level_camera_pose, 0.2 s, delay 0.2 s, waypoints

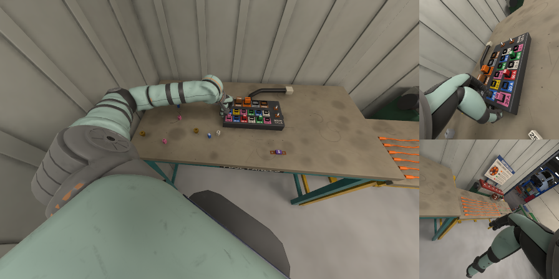R 584 198 -62, 0 100 0, 87 0 50, 81, tips 13 -10 103, 18 89 104, 3 90 105. L 64 470 461, 0 100 1, -64 1 -77, 22, tips 13 -15 104, 13 -63 105, 6 -37 62. Base. Camera 575, -2 83 55, 100 2 0
R646550234500600500587500550081t500500500i500500500m500500500 L516618365500600501436501423022t500500500i500500500m500500500 B500500500

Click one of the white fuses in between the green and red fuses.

R646550235500600501587499550081 L514617363501600501425501434023t500500501
